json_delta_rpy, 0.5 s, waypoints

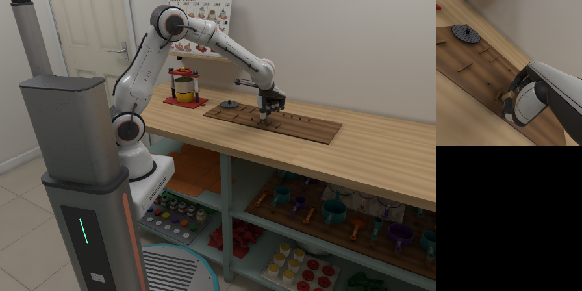R 563 -405 888, 0 0 -100, 99 -17 0, 5, tips 24 46 154, 25 84 157, 9 62 93, -14 58 83, -31 58 75. Base. Camera -795 -582 1495, 84 25 -48, 27 -96 -3

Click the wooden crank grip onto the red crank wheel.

{"arm": {"position": {"x": 23.8, "y": 56.7, "z": 57.6}, "rotation": {"roll": 0.0, "pitch": -0.1, "yaw": -0.6}, "grip": 0.00, "thumb": {"thumb_x": 1.1, "thumb_y": 8.0, "thumb_z": -3.0}, "index": {"index_x": 1.1, "index_y": -7.6, "index_z": -3.7}, "middle": {"middle_x": 0.0, "middle_y": 2.0, "middle_z": -3.2}, "ring": {"ring_x": -1.0, "ring_y": 2.4, "ring_z": -3.1}, "little": {"little_x": -0.1, "little_y": 1.3, "little_z": -2.9}}, "base": {"forward": 0.2, "left": 0.1, "turn_left": 0.0}}
